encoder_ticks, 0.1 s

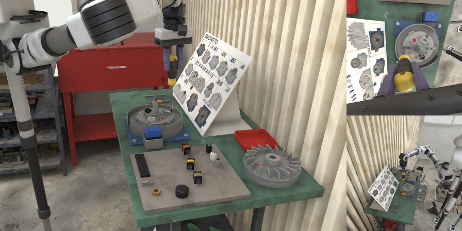R joints 43 109 -78 114 -66 91 133, 641 134 213, -1 2 -100, -86 -50 0, 31. Torso joints 663. Base. Camera 636 -888 519, 1 90 -43, 100 0 2
2538,3293,1157,3344,1292,3087,3563,31,663,0,0,2048

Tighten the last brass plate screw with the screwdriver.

2529,3275,1179,3338,1281,3120,3443,23,663,0,0,2048
